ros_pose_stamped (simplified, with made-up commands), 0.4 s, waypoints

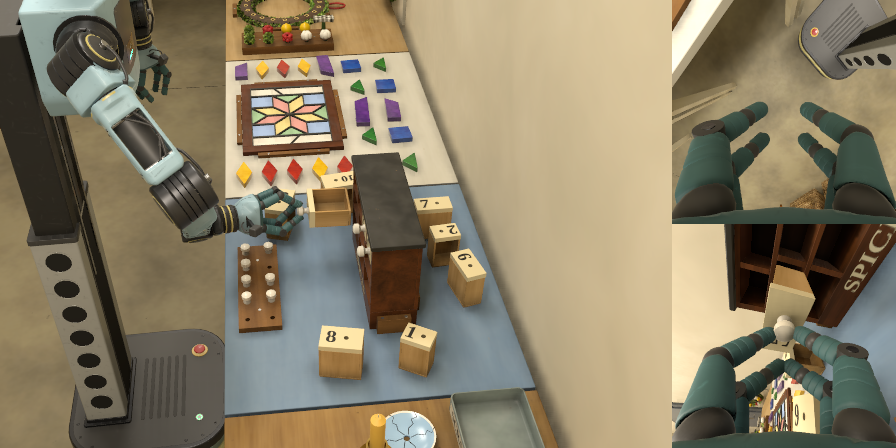R 425 -130 139, 97 24 -9, -3 -25 -97, 14, tips 18 -15 130, 19 16 130, -19 6 127, -19 -5 127. L 90 423 135, 7 -7 -99, -72 -70 0, 30, tips 19 23 131, 19 -23 131, -19 -23 131, -19 23 131. Base. Camera 345 -1480 1215, 10 76 -64, 99 -13 0
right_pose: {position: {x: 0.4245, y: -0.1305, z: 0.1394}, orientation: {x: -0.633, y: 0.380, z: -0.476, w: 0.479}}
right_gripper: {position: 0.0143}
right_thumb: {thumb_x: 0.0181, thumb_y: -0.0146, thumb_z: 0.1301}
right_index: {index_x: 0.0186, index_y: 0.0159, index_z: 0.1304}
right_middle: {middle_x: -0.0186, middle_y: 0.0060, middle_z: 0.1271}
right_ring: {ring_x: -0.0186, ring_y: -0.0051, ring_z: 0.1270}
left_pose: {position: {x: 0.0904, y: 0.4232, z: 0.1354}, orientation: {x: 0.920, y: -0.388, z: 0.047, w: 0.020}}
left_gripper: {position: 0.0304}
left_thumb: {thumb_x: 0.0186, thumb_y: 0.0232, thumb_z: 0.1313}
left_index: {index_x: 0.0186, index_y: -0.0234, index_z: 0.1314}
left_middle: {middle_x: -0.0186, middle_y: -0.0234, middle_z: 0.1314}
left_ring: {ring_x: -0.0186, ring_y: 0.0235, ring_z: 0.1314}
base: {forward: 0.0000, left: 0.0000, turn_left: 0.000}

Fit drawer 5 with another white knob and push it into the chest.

right_pose: {position: {x: 0.4704, y: -0.1324, z: 0.1369}, orientation: {x: -0.640, y: 0.384, z: -0.465, w: 0.476}}
right_gripper: {position: 0.0001}
right_thumb: {thumb_x: 0.0181, thumb_y: 0.0004, thumb_z: 0.1241}
right_index: {index_x: 0.0196, index_y: -0.0081, index_z: 0.1185}
right_middle: {middle_x: -0.0186, middle_y: -0.0062, middle_z: 0.1210}
right_ring: {ring_x: -0.0186, ring_y: 0.0069, ring_z: 0.1200}
left_pose: {position: {x: 0.0905, y: 0.4231, z: 0.1354}, orientation: {x: 0.920, y: -0.388, z: 0.047, w: 0.020}}
left_gripper: {position: 0.0306}
left_thumb: {thumb_x: 0.0186, thumb_y: 0.0231, thumb_z: 0.1313}
left_index: {index_x: 0.0186, index_y: -0.0237, index_z: 0.1314}
left_middle: {middle_x: -0.0186, middle_y: -0.0237, middle_z: 0.1314}
left_ring: {ring_x: -0.0186, ring_y: 0.0238, ring_z: 0.1314}
